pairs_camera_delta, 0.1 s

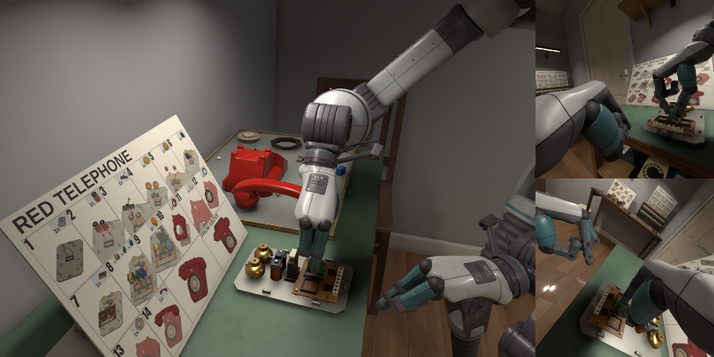R 87 149 716, -4 92 39, -32 36 -88, 0, tips 21 46 152, 24 71 154, 9 56 78. L 194 203 625, -71 56 43, 65 29 70, 0, tips 29 -54 100, 26 -59 153, 8 -54 93. Base. Camera 503, 1 -90 -44

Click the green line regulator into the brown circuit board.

R: position x=-1 y=+2 z=+1 rotation rx=+0.1 ry=+1.7 rz=+0.0 grip=+1 thumb thumb_x=+11 thumb_y=+41 thumb_z=-21 index index_x=+9 index_y=-40 index_z=-22 middle middle_x=+0 middle_y=+0 middle_z=+0 | L: rotation rx=-0.1 ry=+0.1 rz=+0.0 thumb thumb_x=+0 thumb_y=-2 thumb_z=+0 index index_x=-1 index_y=-1 index_z=+0 middle middle_x=+0 middle_y=+0 middle_z=+0 | base forward=+0 left=+0 turn_left=+0.0
